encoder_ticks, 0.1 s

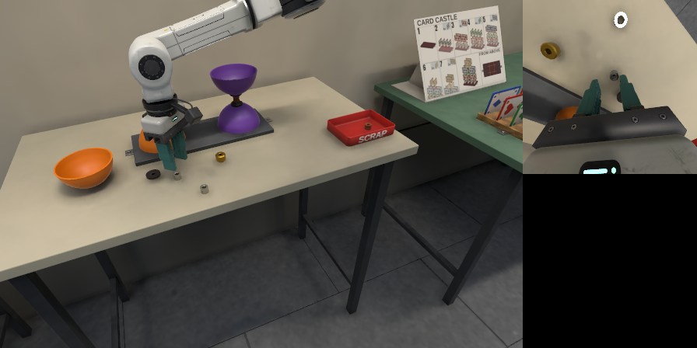R joints 6 70 -104 88 -110 76 -139, 661 320 49, 0 0 -100, -73 68 0, 36. Torso joints 548. Base. Camera 20 346 461, 74 -27 -61, -38 -92 -5
2113,2842,868,3054,794,2918,461,36,548,0,0,2048

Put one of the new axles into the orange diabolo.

2101,2825,858,3036,780,2902,465,36,548,0,0,2048
